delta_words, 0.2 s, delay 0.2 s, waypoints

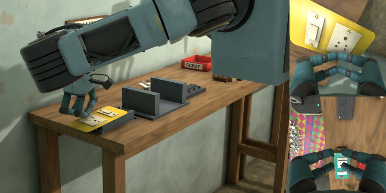R 265 291 1483, 0 100 0, -79 0 62, 14, tips 19 -15 109, 19 15 109, -19 15 109, -19 -15 110. L -171 408 1080, -7 99 9, -31 7 -95, 0, tips 19 6 109, 19 -7 109, -19 -6 109, -19 6 109. Base. Camera 434, 0 31 95, 100 0 0

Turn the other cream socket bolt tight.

R right 0 tipaway 0 close 1t500500500i500500500m500500500r500500500 L right 0 cw 1 open 1t500496497i500507495m500507495r500494495 B499500500
